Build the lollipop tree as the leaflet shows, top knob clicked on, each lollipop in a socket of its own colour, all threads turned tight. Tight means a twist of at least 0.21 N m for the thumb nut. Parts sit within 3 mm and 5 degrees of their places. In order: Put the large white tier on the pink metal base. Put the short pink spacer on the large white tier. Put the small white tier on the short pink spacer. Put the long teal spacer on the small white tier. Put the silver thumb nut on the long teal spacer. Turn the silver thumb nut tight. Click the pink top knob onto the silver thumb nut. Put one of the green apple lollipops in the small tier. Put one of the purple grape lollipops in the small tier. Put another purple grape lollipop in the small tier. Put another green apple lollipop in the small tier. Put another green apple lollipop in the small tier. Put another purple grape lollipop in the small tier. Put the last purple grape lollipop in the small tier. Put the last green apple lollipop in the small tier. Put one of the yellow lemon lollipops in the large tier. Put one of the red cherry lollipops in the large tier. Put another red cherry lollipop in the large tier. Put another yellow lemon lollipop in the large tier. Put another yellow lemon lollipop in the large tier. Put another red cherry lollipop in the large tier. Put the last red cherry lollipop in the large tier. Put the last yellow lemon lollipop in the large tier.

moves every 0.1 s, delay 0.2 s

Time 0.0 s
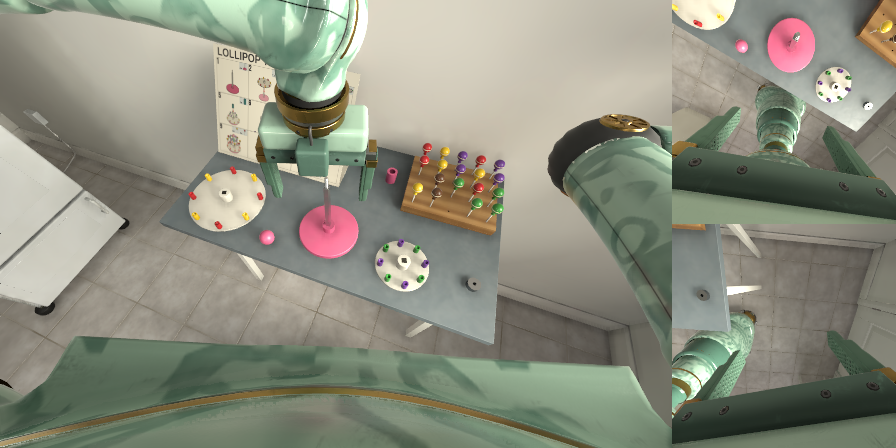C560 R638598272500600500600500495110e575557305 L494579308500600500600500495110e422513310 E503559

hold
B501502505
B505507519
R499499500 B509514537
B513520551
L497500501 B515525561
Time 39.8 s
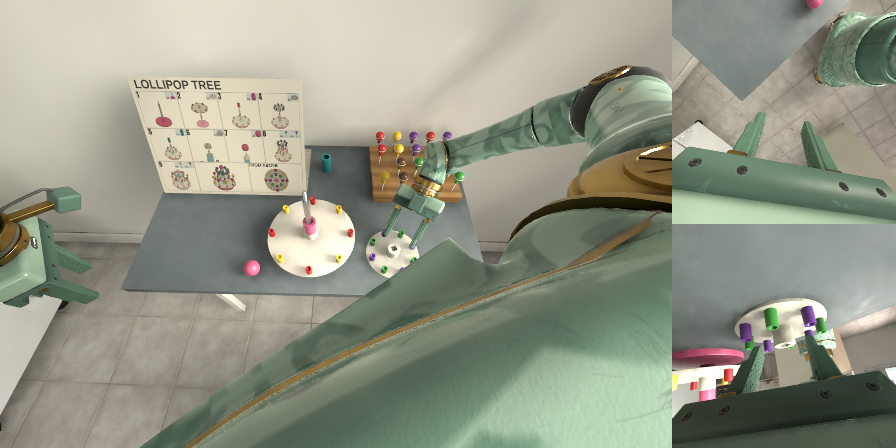C560 R535651324460567437586503448056e592559329 L401605284501600501557500418048e373530219 E467560

R496507493
R498503496
hold
R500500500
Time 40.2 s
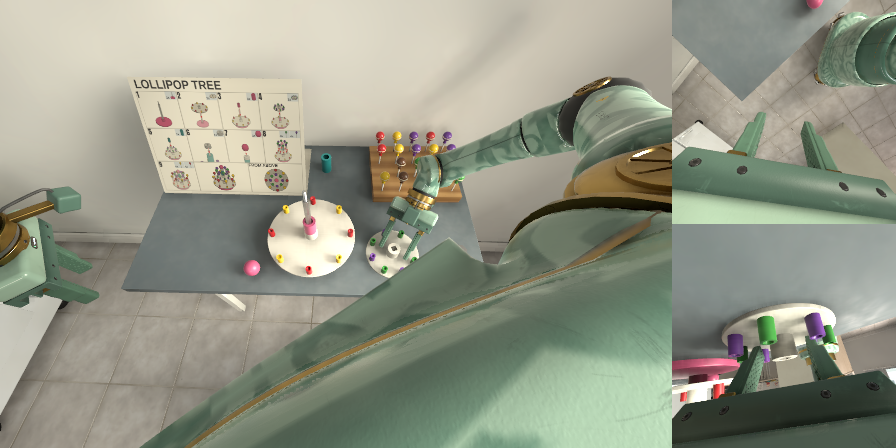C560 R533656320460567437585503448056e591561329 L401605284501600501557500418048e373530219 E467560

hold
R500500500500499500460
R501500500500499500460
R500500500500500500460
R500499499500500500469
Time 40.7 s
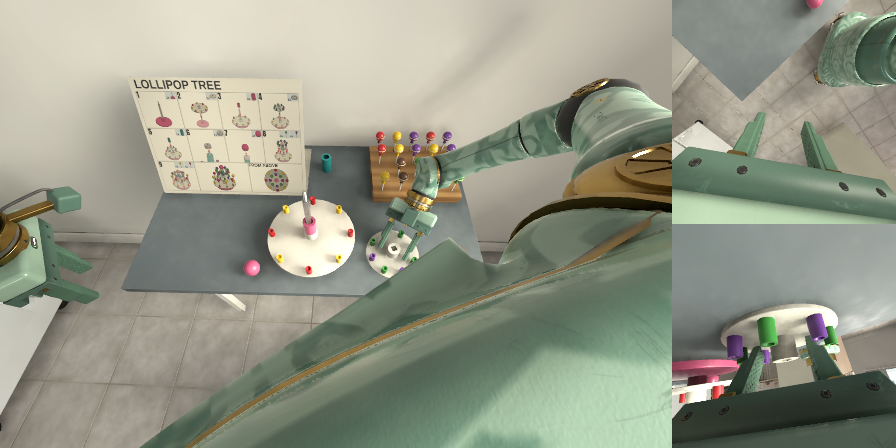C560 R533656320460567437586503449038e590562329 L401605284501600501557500418048e373530219 E467560

hold
hold
R500498500
R500492500
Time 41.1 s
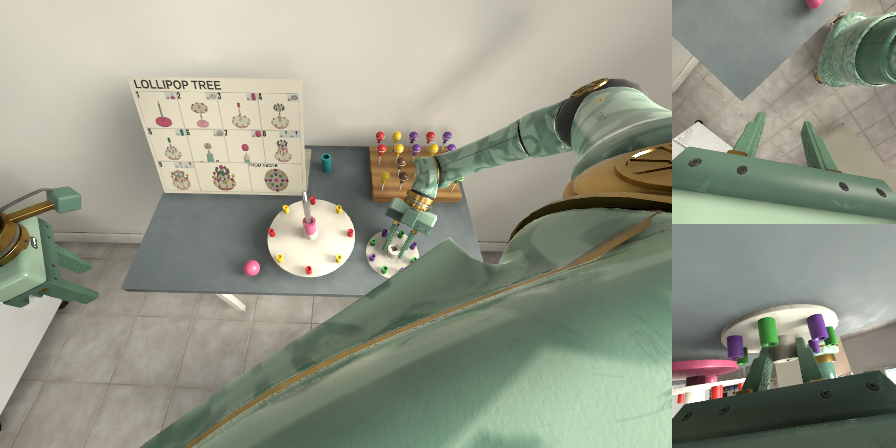C560 R533656320460567437586503449031e591561329 L401605284501600501557500418048e373530219 E467560

R500483500500501500500
R496467500
R492453501500502500500
R487444501
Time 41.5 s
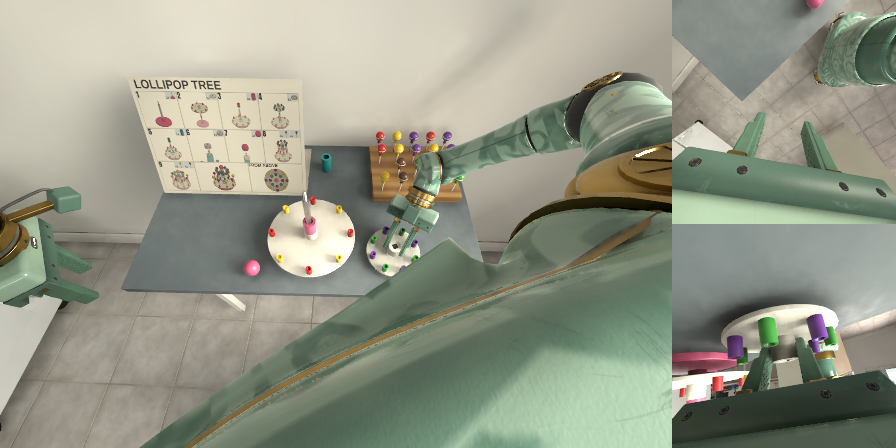C560 R532648320460567438585503448031e594557328 L401605284501600501557500418048e373530219 E467560

R485442501499502501500
R483440502499503501500
R483441502499503500500
R482440502499503500500
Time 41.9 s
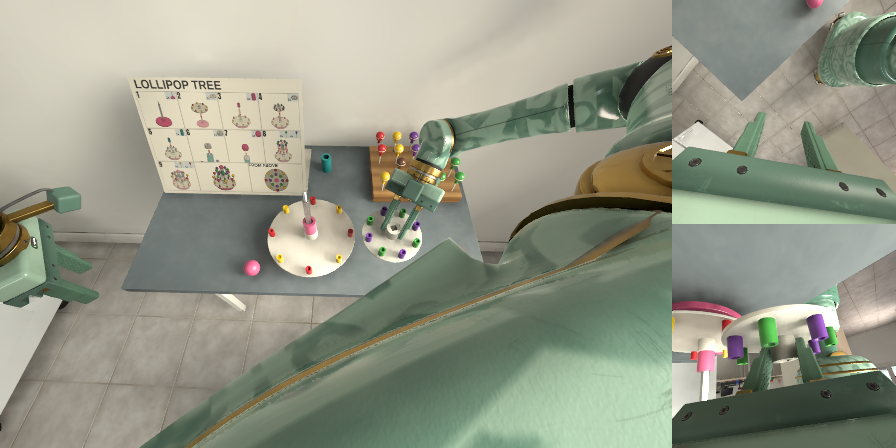C560 R527624321457567440583504445031e602546324 L401605284501600501557500418048e373530219 E467560

R481441502499503501500
R473446504499504501500
R463456506499505501500
R450472508499508500500e476498522
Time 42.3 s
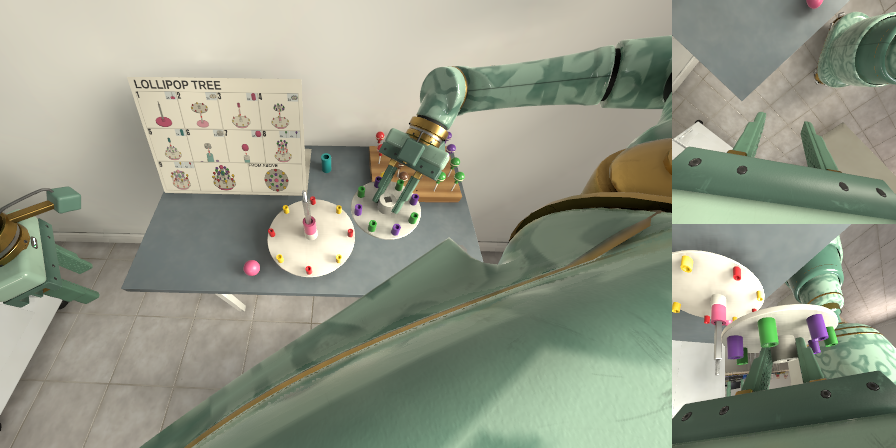C560 R518601322455567442581503441031e605541323 L401605284501600501557500418048e373530219 E467560

R442490509500510500500
R438501510500511501500
R441506509500510501500
R455507507500508501500
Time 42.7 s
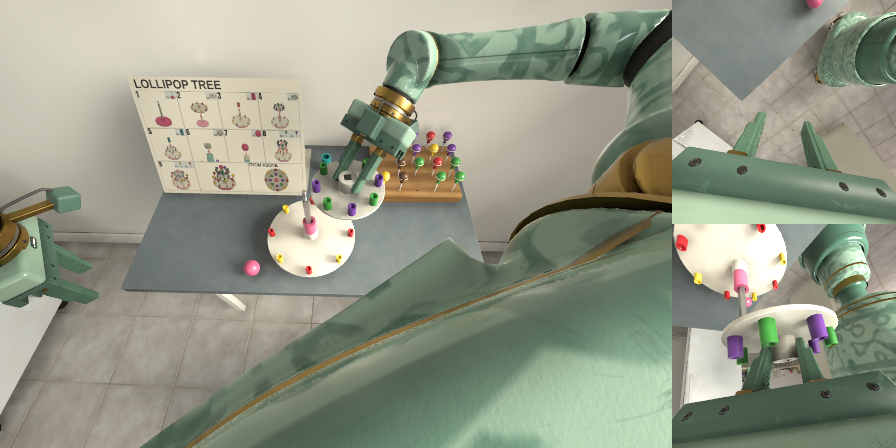C560 R496593325448567447573502432031e592542333 L401605283501600501557500418048e373530219 E467560

R470506505501506501500
R485504503
hold
hold
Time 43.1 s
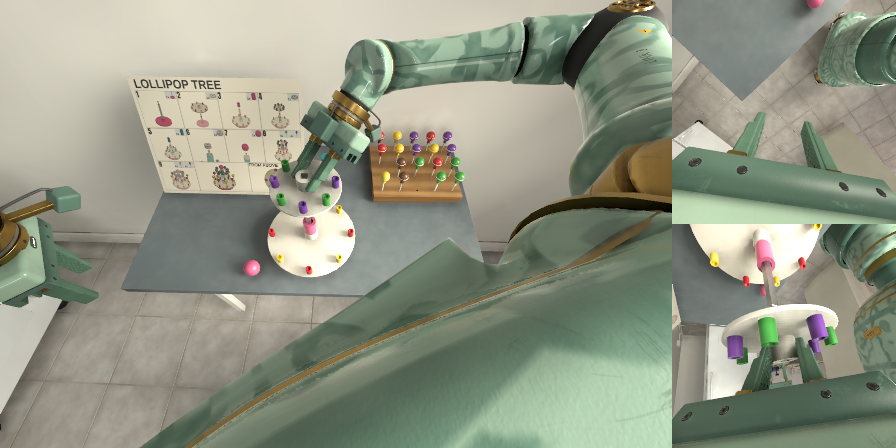C560 R482595327443566451567503426031e582545338 L401605284501600501557500418048e373530219 E467560

hold
R500501499
R500503499
R501505500
R501508500
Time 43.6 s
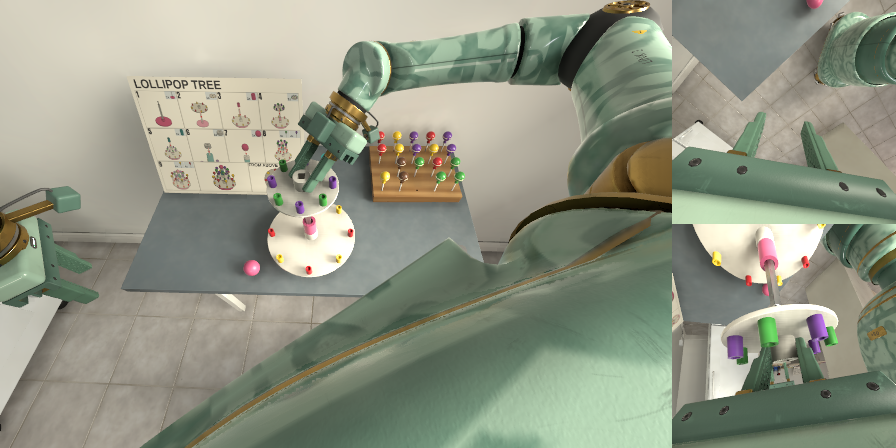C560 R481596327443566452567503426031e582545338 L401605284501600501557500418048e373530219 E467560

R501510500
R500512499
R500513500
R501514500
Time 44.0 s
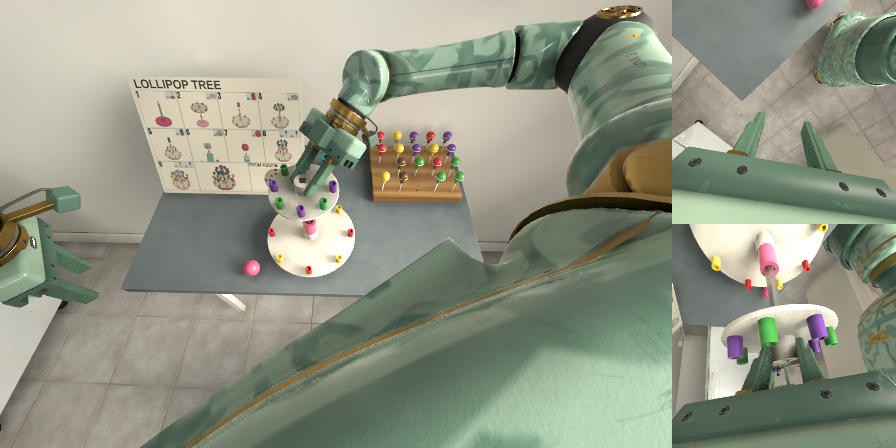C560 R482600327443566451567503426031e581547338 L401605284501600501557500418048e373530219 E467560

R501513500
R500513499
R500509500
R500506500
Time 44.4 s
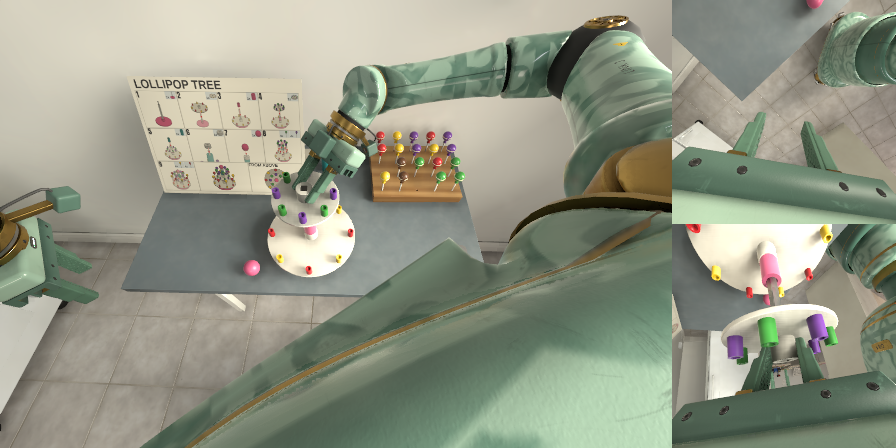C560 R482606327443566451567503426031e580549338 L401605284501600501557500418048e373530219 E467560

hold
R501500499
hold
hold
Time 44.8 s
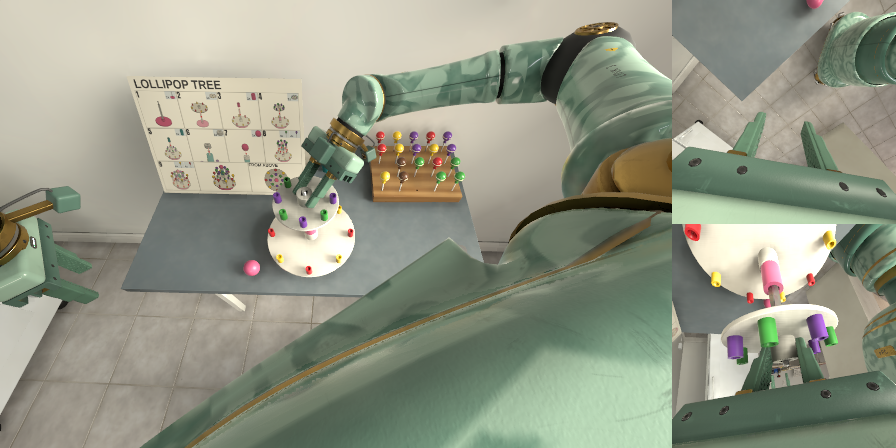C560 R481608327443566452567503426031e580550338 L401605284501600501557500418048e373530219 E467560

R500505500
R500512500
R500520500
R501527499
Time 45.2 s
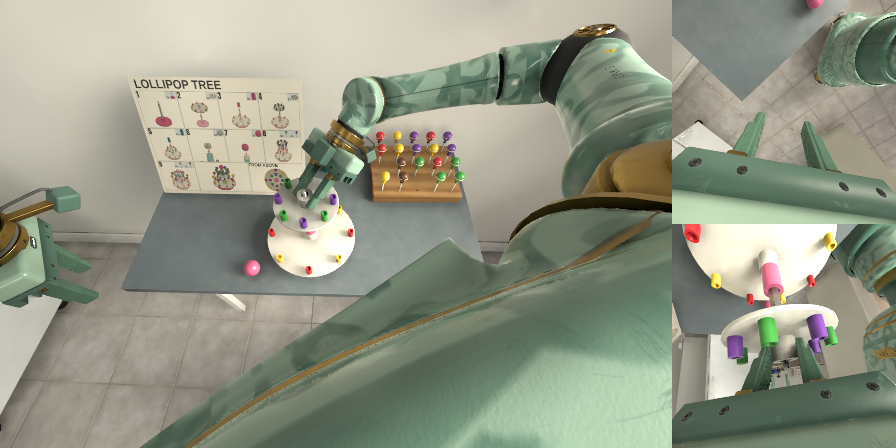C560 R481611328443566451567503426031e579551338 L401605284501600501557500418048e373530219 E467560

R501530499e491512500
R500529500e491511500
R500522500
R500513500
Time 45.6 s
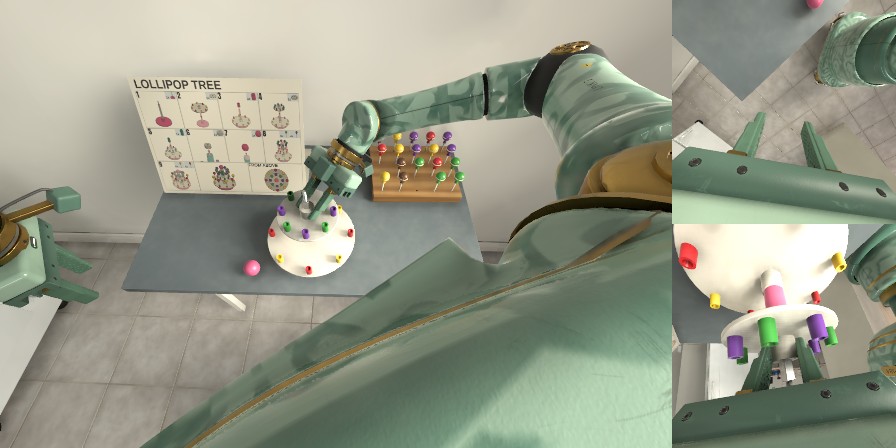C560 R481623328443566451567503426031e576557338 L401605284501600501557500418048e373530219 E467560

R500506501500500500500
R500503500
R500501500
hold
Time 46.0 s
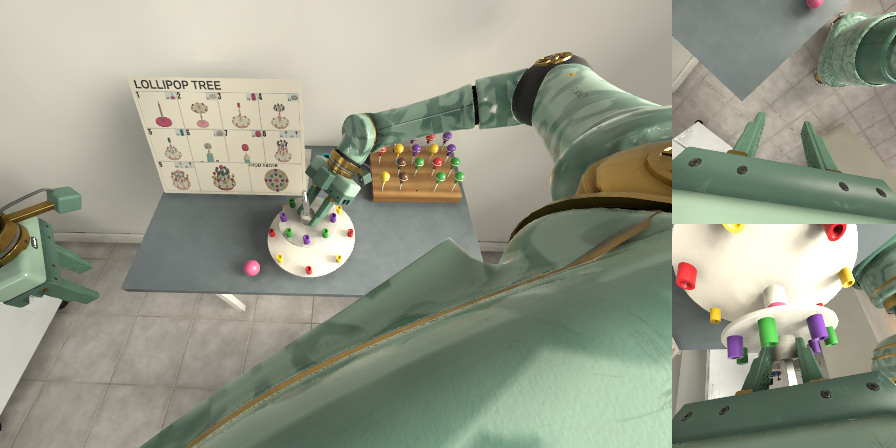C560 R481627328443566451567503426031e575559338 L401605284501600501557500418048e373530219 E467560

hold
R500499500
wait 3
R500500500500500500517
hold
hold
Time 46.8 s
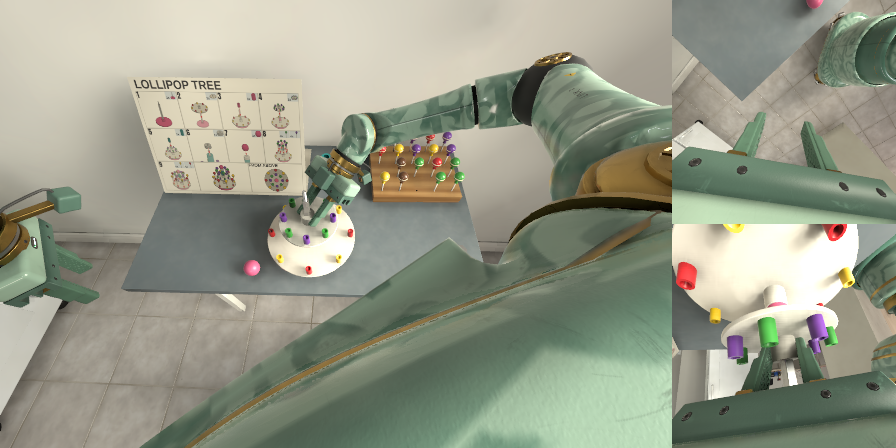C560 R481627328443566451567503426046e575559338 L401605284501600501557500418048e373530219 E467560

hold
R501499500
R503497502
R508492506
R515483514500501500500
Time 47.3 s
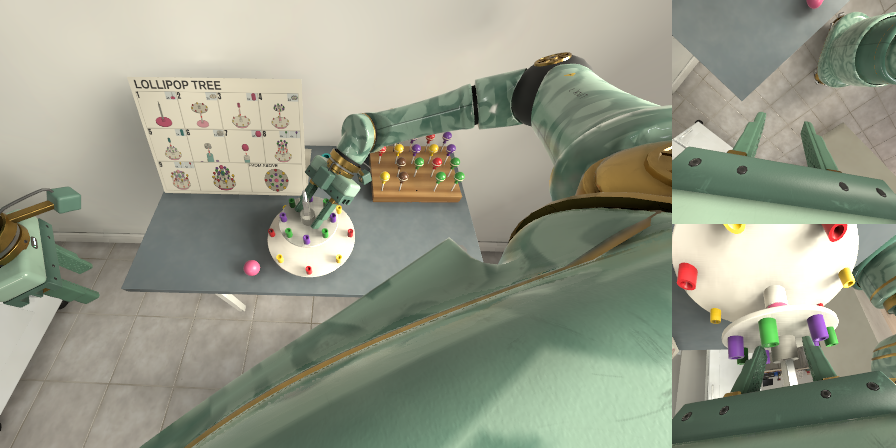C560 R481627328443566451567503426048e575558338 L401605284501600501557500418048e373530219 E467560

R517479524501507498500
R512483534503518495500
R506490541504528493500
R503495543504532492500
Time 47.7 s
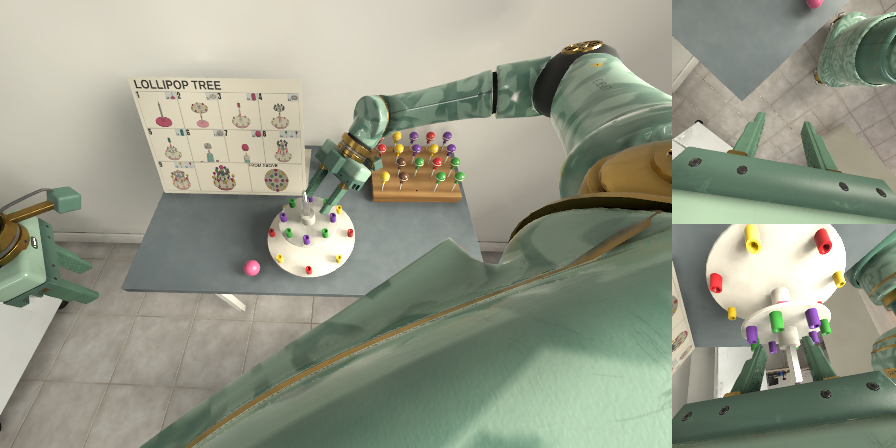C560 R487620338440569460557502418048e582553336 L401605284501600501557500418048e373530219 E467560

R503497543504532491500
R504499543503533490500
R504501543502533490500
R504503543500533490500e486491508
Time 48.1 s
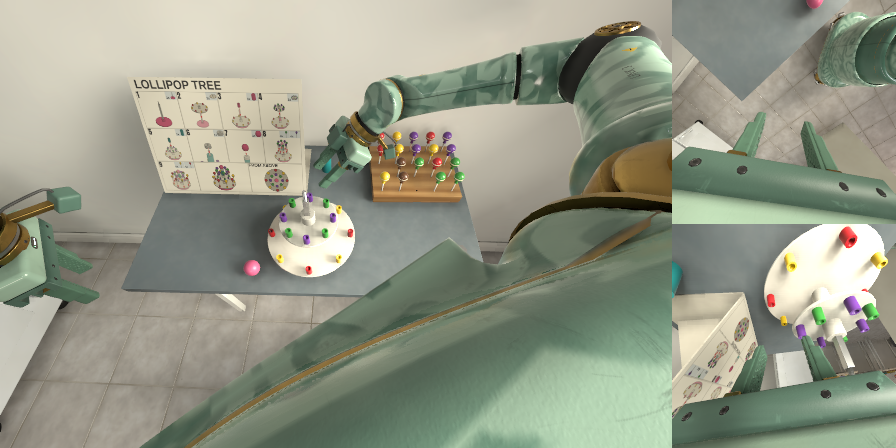C560 R488618356438578492514501401048e585548336 L401605284501600501557500418048e373530219 E467560

R505508543499533490500e482493509
R506516541498533490500
R506526540498532491500
R507537539497532491500
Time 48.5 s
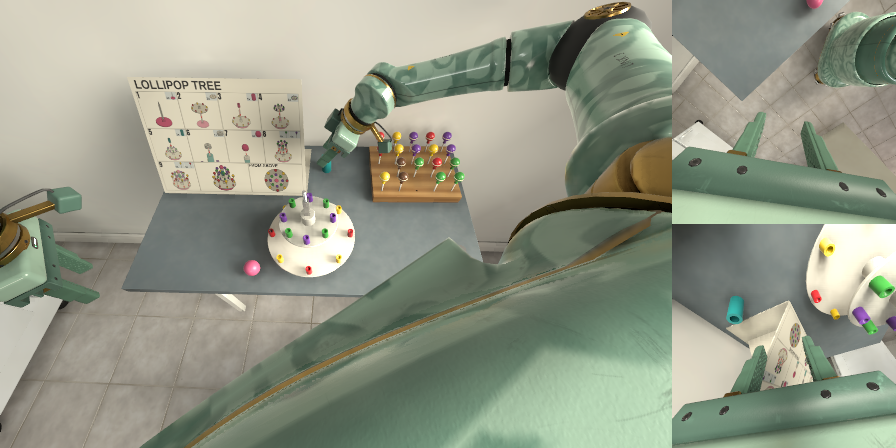C560 R490622374451586516468499405048e578546340 L401605284501600501557500418048e373530219 E467560

R507540535496529492500
R505533525496522494500
R503521515498514496500
R502509506
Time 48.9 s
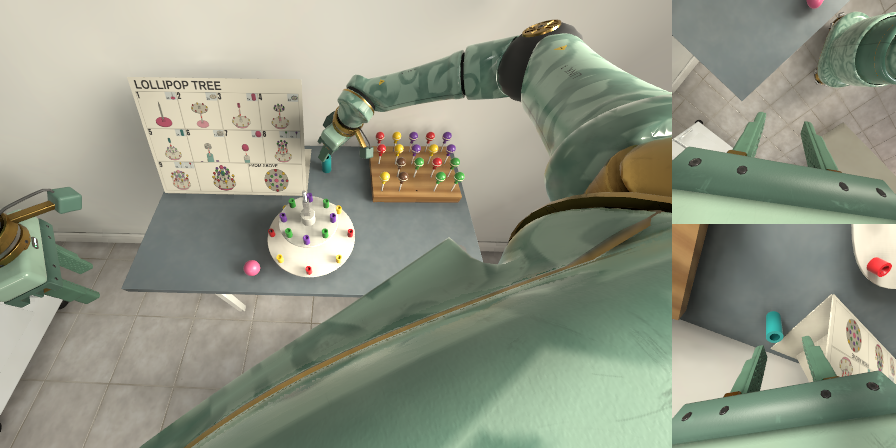C560 R492637388468591526433498425048e565553342 L401605284501600501557500418048e373530219 E467560

hold
hold
hold
R499503500500500500506
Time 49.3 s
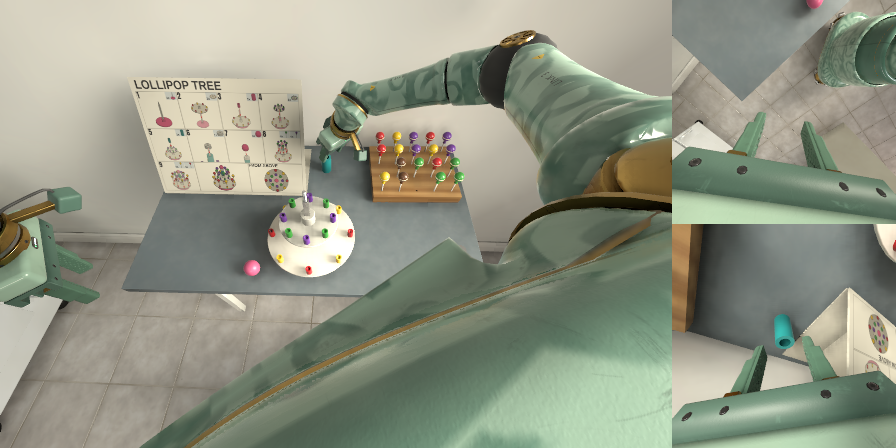C560 R492639390471592527429499429048e562554342 L401605284501600501557500418048e373530219 E467560

R498507502
R496513504
R495517505
R494518505
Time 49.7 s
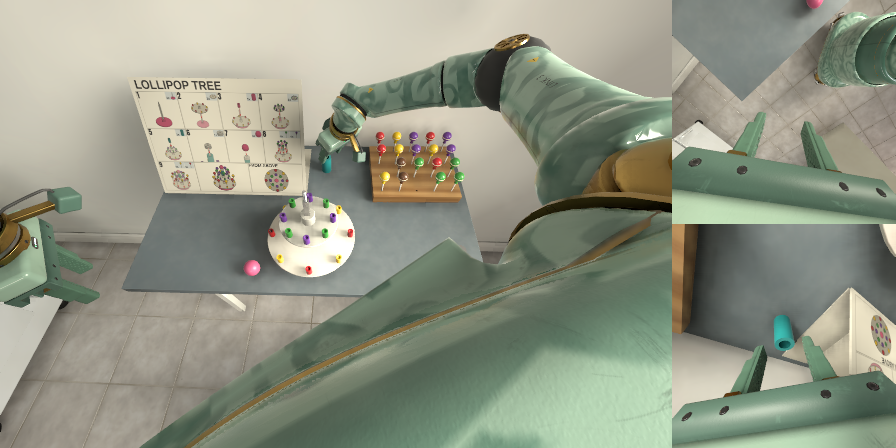C560 R491643391472592527429499429048e560556342 L401605284501600501557500418048e373530219 E467560

R495518505
R497514504
R498509502
R499504501
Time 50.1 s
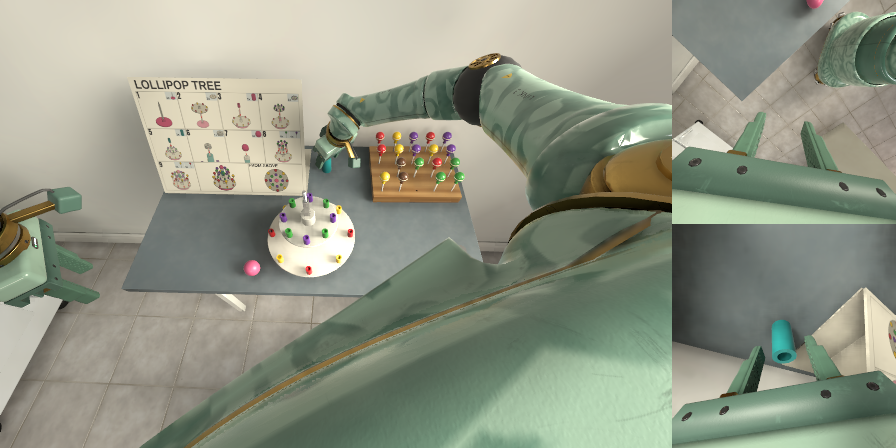C560 R489650393472592527429499429054e554562341 L401605284501600501557500418048e373530219 E467560

hold
hold
hold
R500499500500500500460
R500499500500500500460
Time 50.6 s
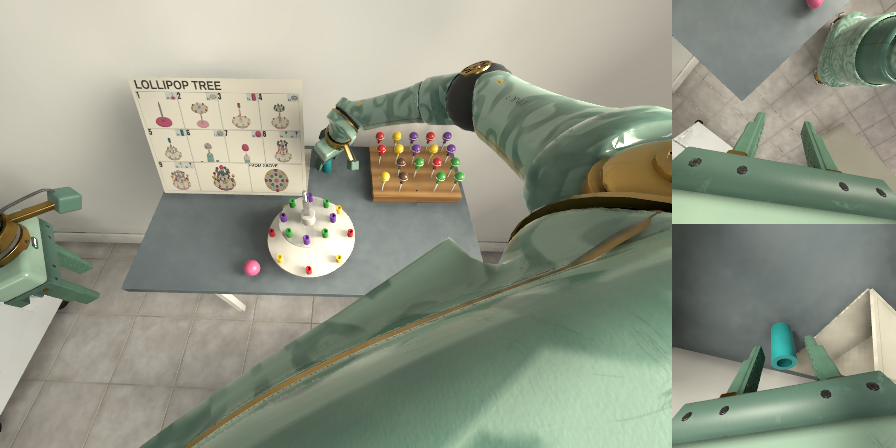C560 R489651394471592527429499429054e553563341 L401605284501600501557500418048e373530219 E467560

R500499500500500500460
R500499499501500500471
hold
hold
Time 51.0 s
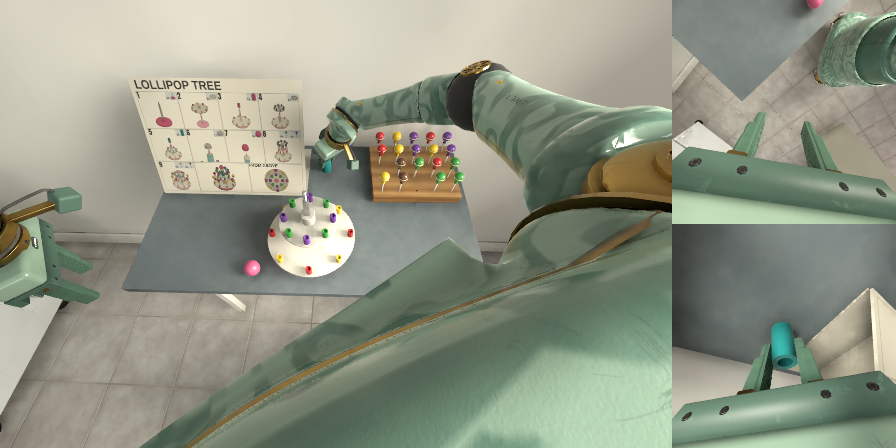C560 R489651393472592527429499429029e553563341 L401605284501600501557500418048e373530219 E467560

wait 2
R501496500
R501489500
R502476496499499500500
R504461490499498500500
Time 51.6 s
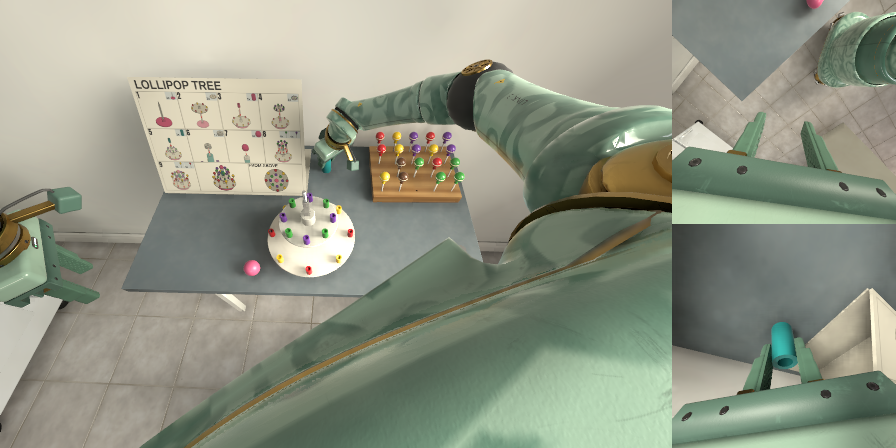C560 R489650394472592528429499429029e554561341 L401605284501600501557500418048e373530219 E467560

R507449485499497500500
R509445481500496500500e533463502
R510445479499496500500
R510445478499495499500
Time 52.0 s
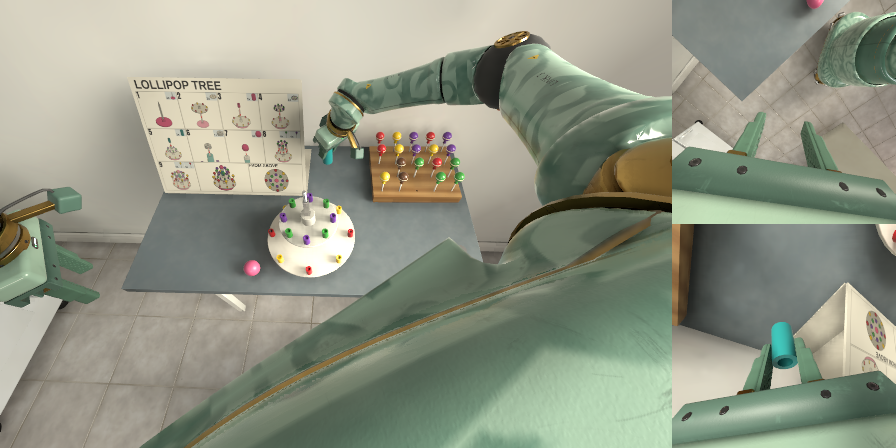C560 R491633389470592527432499427029e566549343 L401605284501600501557500418048e373530219 E467560

R510443478499495499500
R510444478499495500500
R507445474499494500500
R501449468499493500500
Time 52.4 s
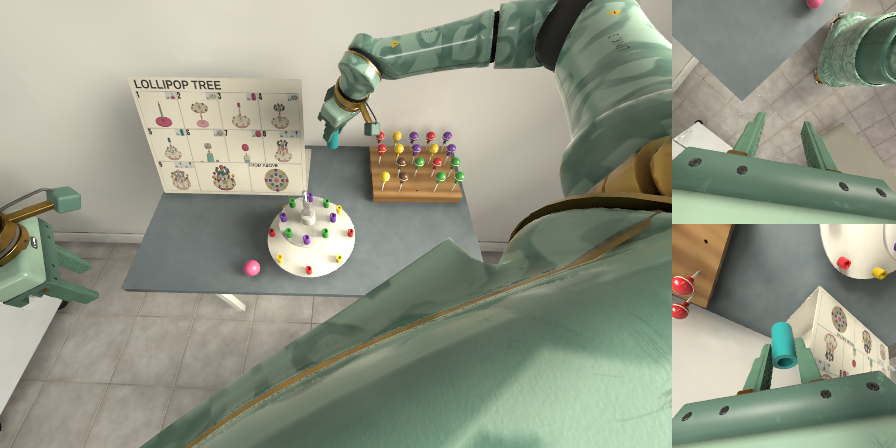C560 R495609380469592525437500423029e578537340 L401605284501600501557500418048e373530219 E467560

R491460460499491499500
R480476453499488499500
R474489448499487500500e487492505
R473497445499487500500e482494507
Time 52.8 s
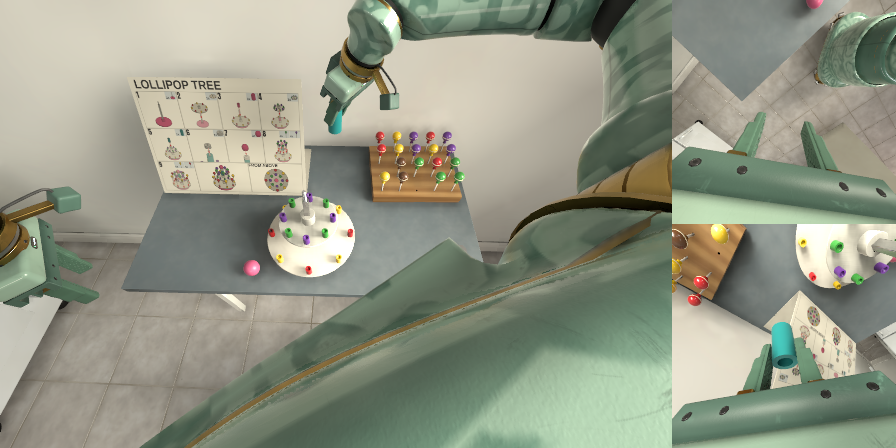C560 R495591365467592521446500416029e582531338 L401605284501600501557500418048e373530219 E467560

R476502443500486500500e482495507
R481506441500486500500
R488506448499488500500
R494506462499491500500
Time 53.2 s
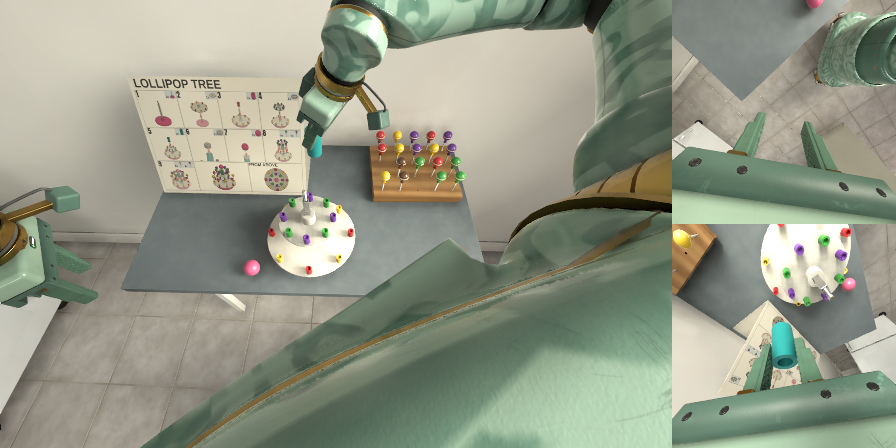C560 R485590342464592515464501407029e575529341 L401605284501600501557500418048e373530219 E467560

R497504477499494501500
hold
hold
hold
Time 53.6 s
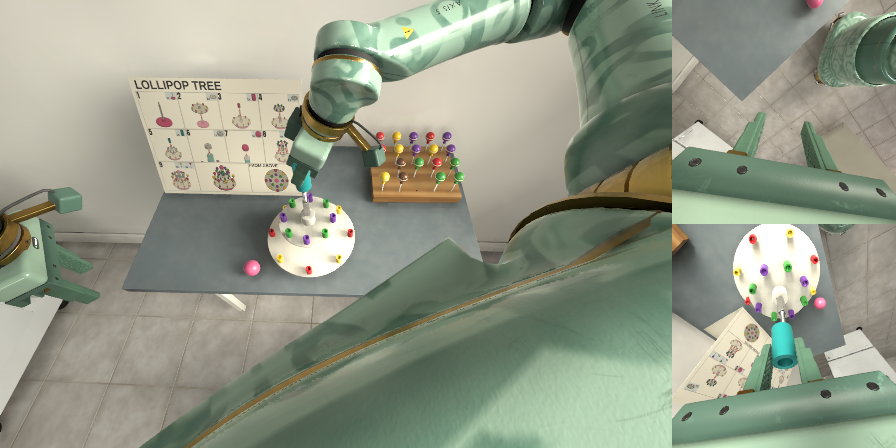C560 R482593328462592510475500403029e572530342 L401605284501600501557500418048e373530219 E467560

hold
R500501499
R500502499
R501505499
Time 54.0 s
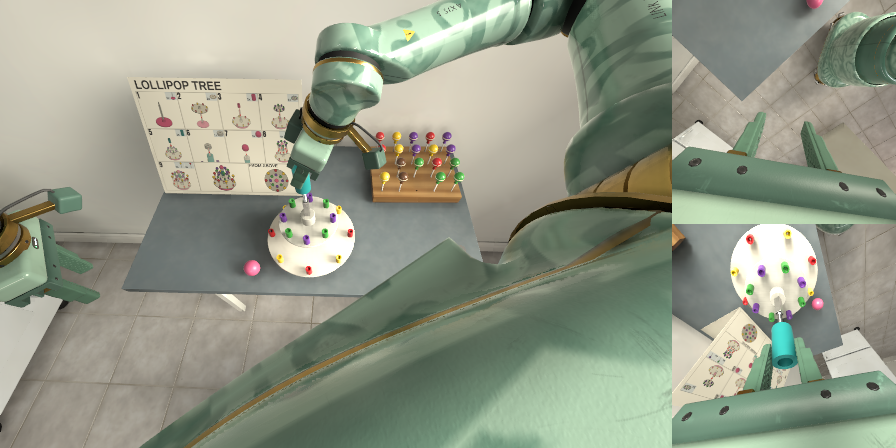C560 R482593328462592510475499403029e572530342 L401605284501600501557500418048e373530219 E467560

R501508500
R500510500
R500511500
R500512500
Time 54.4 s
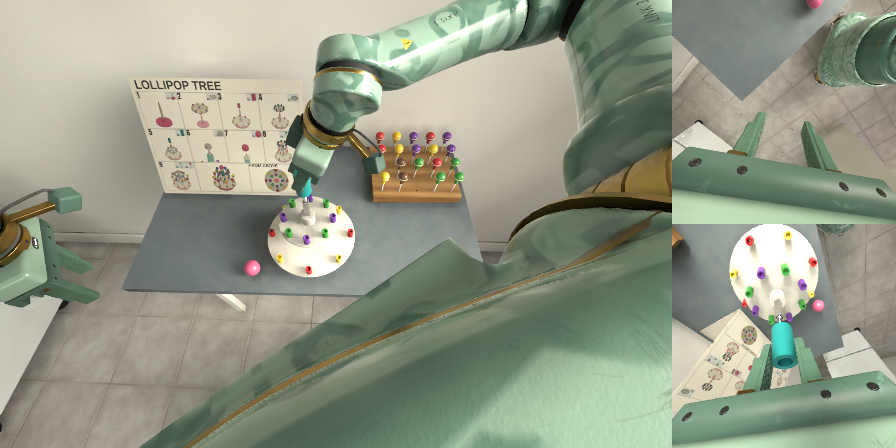C560 R482596328462592509475499403029e571532342 L401605284501600501557500418048e373530219 E467560

R500513500
R501512499
R501511499
R500509499
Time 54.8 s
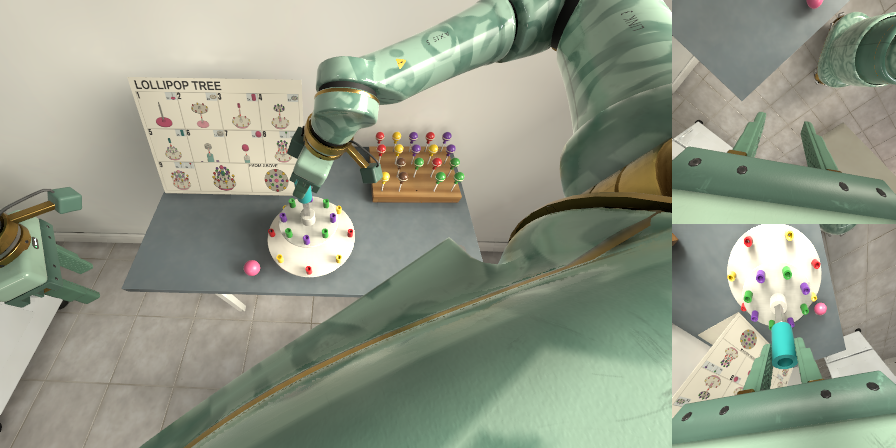C560 R482602328462592509474499403029e571535343 L401605284501600501557500418048e373530219 E467560

R500506500
R500503499
hold
hold
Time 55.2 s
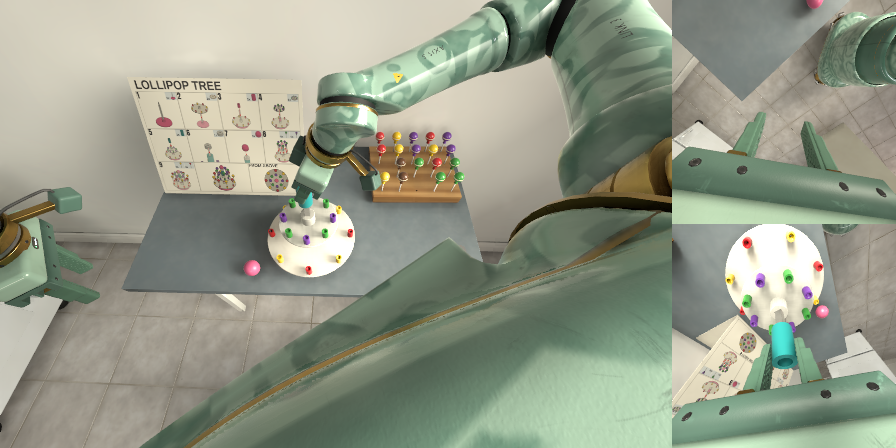C560 R482604328462592509474499403029e570537343 L401605284501600501557500418048e373530219 E467560

R501504499
R501511499
R500520500
R500525500
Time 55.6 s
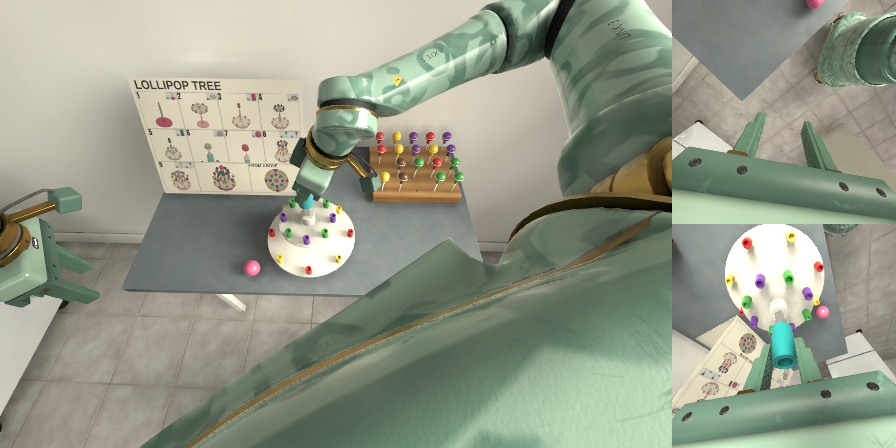C560 R482607328461592510474499403029e570538343 L401605284501600501557500418048e373530219 E467560

R501520499
R501511499e498502501
R501505499e498498501
R500503499e498502500
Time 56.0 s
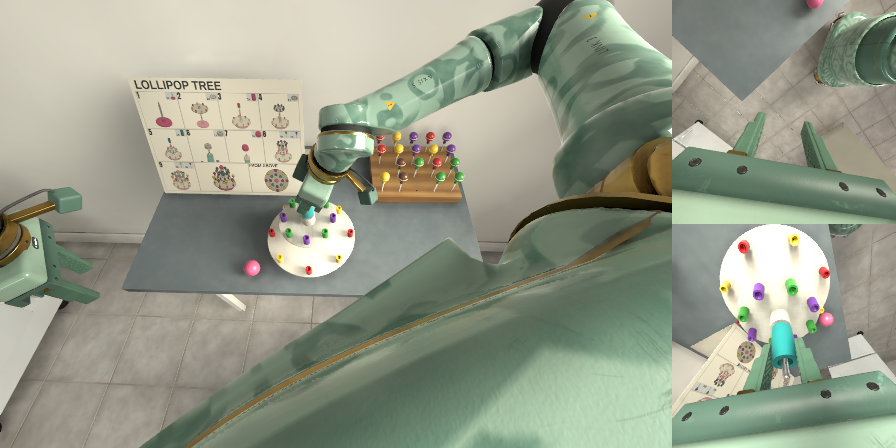C560 R482614328462592509474499403029e569541343 L401605284501600501557500418048e373530219 E467560

Re499502500
hold
hold
hold
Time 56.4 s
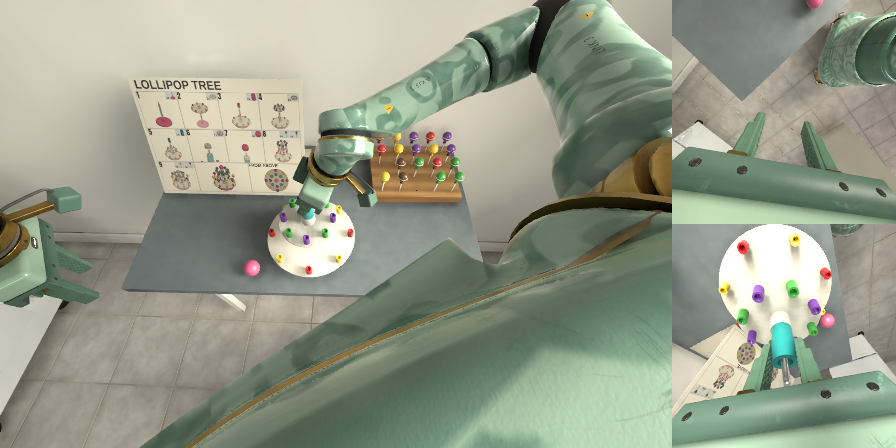C560 R482615328462592509474499403029e568541343 L401605284501600501557500418048e373530219 E467560

R501500499500500500517
hold
R500500500
hold
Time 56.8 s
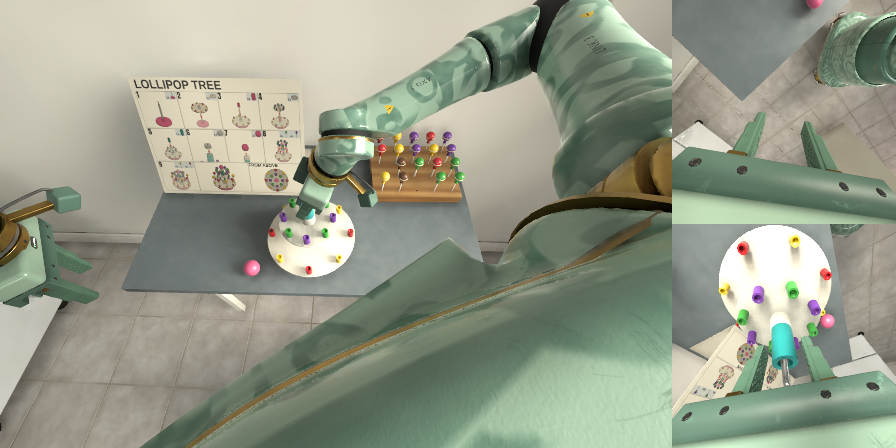C560 R482615328462592509474499403046e568541343 L401605284501600501557500418048e373530219 E467560

R500499500
R501496499
R504491499
R511480497500499500500
R520474496500498499500
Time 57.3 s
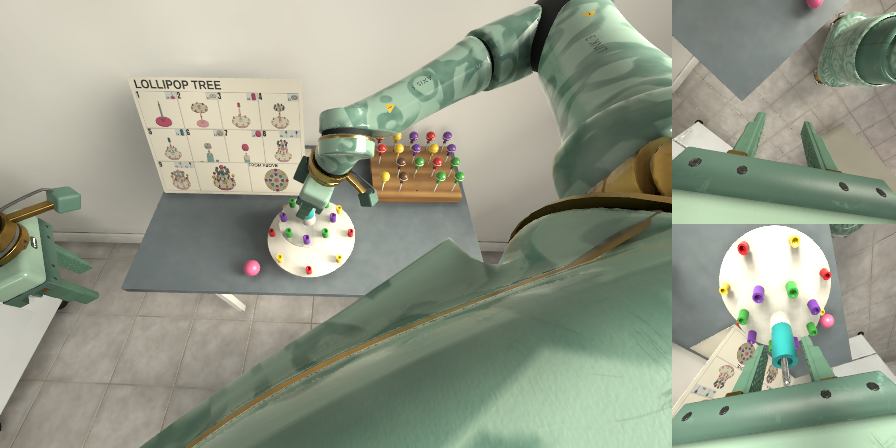C560 R483614328462592509474499403046e569541343 L401605284501600501557500418048e373530219 E467560

R536489495499493496500
R551512495499489494500
R558525495499487493500
R560528495499486492500
